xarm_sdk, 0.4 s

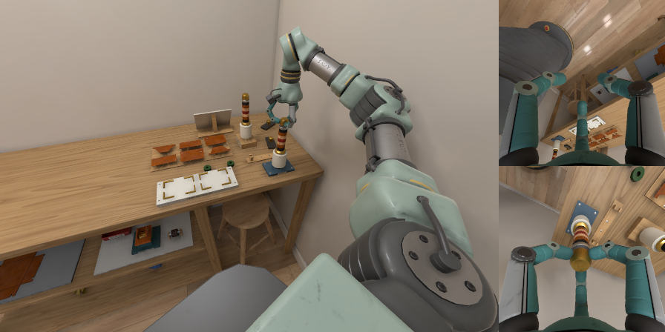R 487 -531 217, 0 0 -100, 92 -40 0, 26, tips 0 -23 132, 18 9 132, -18 9 132. L 278 281 302, 0 0 -100, 50 87 0, 55, tips 0 36 146, 31 -18 146, -31 -17 146. Base. Head -39 42. Camera 90 -53 557, 58 -47 -67, -63 -78 0
right.set_servo_cartesian([486.8, -531.4, 217.1, 179.9, -0.2, 66.2])
right.set_gripper_position(156)
right.move_thumb(0.0, -22.9, 132.4)
right.move_index(18.0, 8.9, 132.4)
right.move_middle(-18.1, 8.9, 132.4)
left.set_servo_cartesian([277.8, 280.9, 301.9, 179.9, -0.2, 150.2])
left.set_gripper_position(330)
left.move_thumb(0.0, 35.7, 146.2)
left.move_index(30.7, -18.0, 146.3)
left.move_middle(-31.0, -17.2, 146.0)
base.move(0.0, 0.0, 0.0)
head.move(-38.7, 41.8)

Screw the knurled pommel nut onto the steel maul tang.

right.set_servo_cartesian([485.7, -530.2, 217.3, 179.7, 0.1, 115.0])
right.set_gripper_position(197)
right.move_thumb(0.0, -25.8, 131.9)
right.move_index(20.5, 10.0, 131.8)
right.move_middle(-20.6, 10.3, 131.7)
left.set_servo_cartesian([277.8, 280.8, 301.9, 179.9, -0.3, 150.2])
left.set_gripper_position(329)
left.move_thumb(0.0, 35.8, 146.2)
left.move_index(30.8, -18.1, 146.2)
left.move_middle(-31.1, -17.3, 146.0)
base.move(0.0, -0.1, 0.0)
